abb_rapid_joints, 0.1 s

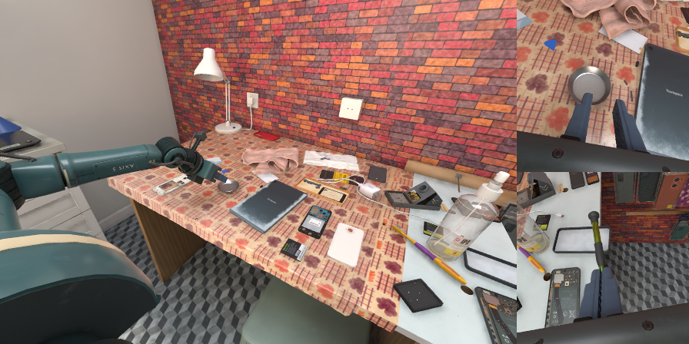R joints 78 74 -76 110 -111 53 29, 549 -330 137, 69 16 -71, 23 -97 0, 1. L joints 50 89 -58 100 -104 38 16, 518 497 87, 71 -1 -70, -2 -100 -1, 27. Torso joints 254. Base. Head 35 30. Camera 103 52 456, 71 49 -51, 57 -82 0
T_ROB_R: MoveAbsJ [78.3,74.4,-75.6,110.5,-111.4,53.0,28.6], vmax, fine, tool0;
T_ROB_R: g_MoveTo 0.8;
T_ROB_L: MoveAbsJ [50.5,88.9,-58.3,100.4,-104.1,38.2,16.3], vmax, fine, tool0;
T_ROB_L: g_MoveTo 26.9;
Set_torso [254.2];
Set_base [0.0,0.0,0.0];
Set_head [35.0,30.5];

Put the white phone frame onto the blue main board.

T_ROB_R: MoveAbsJ [78.3,74.4,-75.6,110.5,-111.5,53.0,28.7], vmax, fine, tool0;
T_ROB_R: g_MoveTo 0.3;
T_ROB_L: MoveAbsJ [48.9,93.8,-59.1,94.5,-87.3,34.3,-1.8], vmax, fine, tool0;
T_ROB_L: g_MoveTo 66.9;
Set_base [-0.1,0.1,0.0];
